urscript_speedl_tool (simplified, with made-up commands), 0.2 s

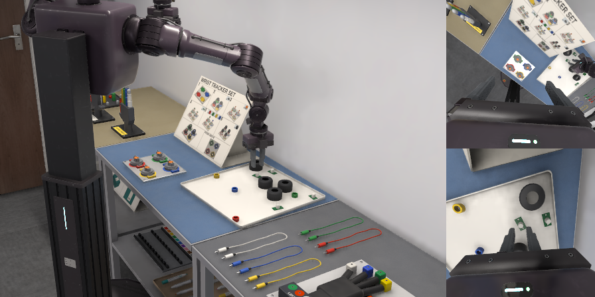R 132 911 2044, -1 100 0, 91 1 42, 24. L -227 470 2221, 0 100 0, 91 0 -41, 110. Base. Camera 971, 0 38 92, 100 0 0

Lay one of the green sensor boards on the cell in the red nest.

right: speedl(in_tool([0.000, 0.002, 0.108, 0.00, 0.00, 0.00]), a=5)
right: rq_move(199)
left: speedl(in_tool([0.000, 0.000, 0.000, 0.00, 0.00, 0.00]), a=5)
left: rq_move(0)
set_base([0.000, 0.000, 0.00])
